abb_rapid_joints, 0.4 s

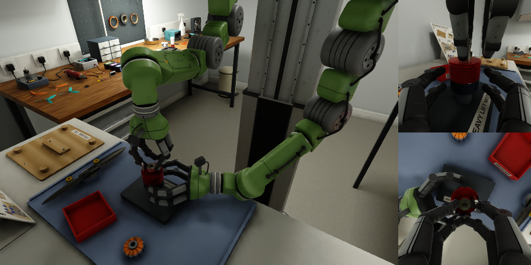R joints -6 -32 85 50 134 129 -152, 452 -158 133, 0 0 -100, 37 -93 0, 19, tips 19 -17 147, 18 18 147, -18 5 143, -18 -7 144. L joints -27 2 -10 76 133 -45 -26, 465 -146 75, 51 -86 0, -86 -51 0, 71, tips 19 44 147, 18 -44 147, -18 -44 147, -18 44 147. Torso joints 829. Base. Camera 784 212 549, -69 -46 -56, -56 83 0
T_ROB_R: MoveAbsJ [-6.1,-32.1,85.4,49.9,133.6,129.2,-151.9], vmax, fine, tool0;
T_ROB_R: g_MoveTo 18.9;
T_ROB_R: Set_thumb [18.8,-16.7,147.0];
T_ROB_R: Set_index [18.4,18.2,146.5];
T_ROB_R: Set_middle [-18.4,5.2,143.3];
T_ROB_R: Set_ring [-18.4,-7.0,143.6];
T_ROB_L: MoveAbsJ [-26.6,2.0,-10.4,76.2,132.5,-45.0,-25.7], vmax, fine, tool0;
T_ROB_L: g_MoveTo 71.4;
T_ROB_L: Set_thumb [18.8,43.7,146.9];
T_ROB_L: Set_index [18.4,-43.7,146.6];
T_ROB_L: Set_middle [-18.4,-44.3,146.7];
T_ROB_L: Set_ring [-18.4,44.1,146.6];
Set_torso [828.6];
Set_base [0.0,0.0,0.0];

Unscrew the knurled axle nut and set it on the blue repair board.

T_ROB_R: MoveAbsJ [-5.5,-31.8,85.5,49.4,133.7,129.3,-162.7], vmax, fine, tool0;
T_ROB_R: g_MoveTo 3.7;
T_ROB_R: Set_thumb [18.5,-7.8,144.1];
T_ROB_R: Set_index [19.4,6.2,142.6];
T_ROB_R: Set_middle [-18.4,3.3,142.4];
T_ROB_R: Set_ring [-18.4,-5.1,142.6];
T_ROB_L: MoveAbsJ [-26.6,2.0,-10.5,76.1,132.7,-45.0,-25.9], vmax, fine, tool0;
T_ROB_L: g_MoveTo 72.3;
T_ROB_L: Set_thumb [18.8,43.6,147.0];
T_ROB_L: Set_index [18.4,-44.1,146.6];
T_ROB_L: Set_middle [-18.4,-44.9,146.7];
T_ROB_L: Set_ring [-18.4,44.6,146.5];
